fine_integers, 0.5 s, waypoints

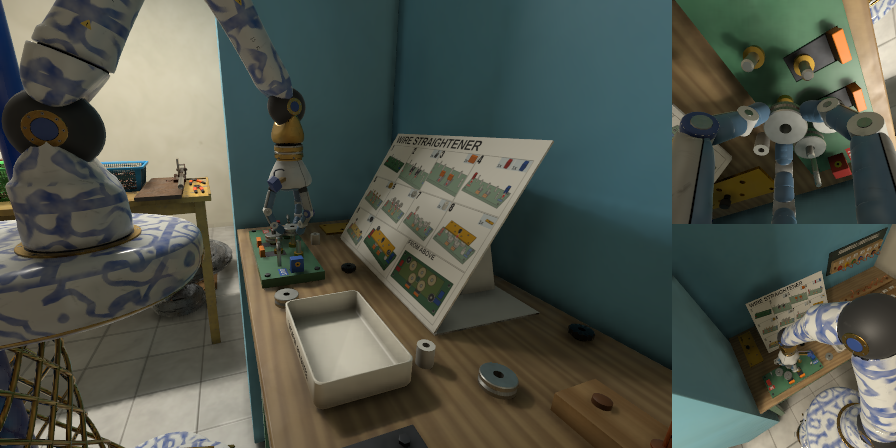R 415 91 67, 2 4 -100, -50 86 2, 34, tips 0 -23 146, 22 12 146, -24 14 146. Base. Camera 285 -586 280, 31 90 -29, 95 -32 1
41494,9110,6701,-8122,30032,457,3402,0,-2294,14590,2182,1185,14611,-2360,1365,14620,0,0,0

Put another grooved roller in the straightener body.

41502,9172,5473,-8117,30025,456,1943,0,-1426,14201,740,567,14013,-945,665,14026,4,16,0
